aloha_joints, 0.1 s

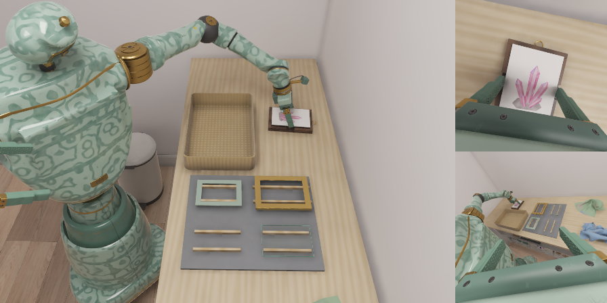R joints 83 59 -25 115 -83 99 -35, 390 -181 475, 12 85 -51, 97 -22 -14, 110. L joints 101 98 -120 75 -103 52 5, 333 733 37, 25 21 -95, 64 -77 0, 104. Torso joints 298. Base. Camera 994 -254 1028, -50 48 -72, 70 72 0
[1.761, 1.708, -2.094, 1.303, -1.792, 0.910, 0.092, 0.95, 1.457, 1.022, -0.441, 2.009, -1.457, 1.723, -0.612, 1.00, 0.298, 0.000, 0.000, 0.000]

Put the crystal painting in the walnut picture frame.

[1.752, 1.692, -2.117, 1.288, -1.764, 0.875, 0.102, 0.93, 1.457, 1.021, -0.442, 2.008, -1.457, 1.724, -0.613, 1.00, 0.298, 0.000, 0.000, 0.000]
